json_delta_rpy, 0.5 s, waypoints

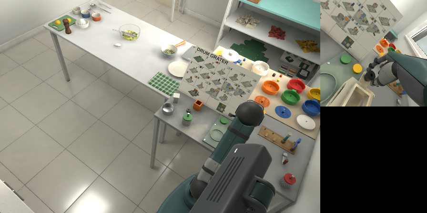R 177 -568 997, 0 0 -100, 18 -98 0, 3, tips 0 33 124, 31 59 126, 7 44 70. Base. Camera -20 417 2150, 41 -47 -78, -69 -72 7

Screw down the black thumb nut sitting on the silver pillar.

{"arm": {"position": {"x": 0.0, "y": 0.2, "z": 0.1}, "rotation": {"roll": 0.0, "pitch": 0.1, "yaw": 0.0}, "grip": 0.00, "thumb": {"thumb_x": 15.9, "thumb_y": 1.6, "thumb_z": -1.6}, "index": {"index_x": -11.5, "index_y": -3.4, "index_z": -2.7}, "middle": {"middle_x": 0.0, "middle_y": 0.0, "middle_z": -0.8}}}
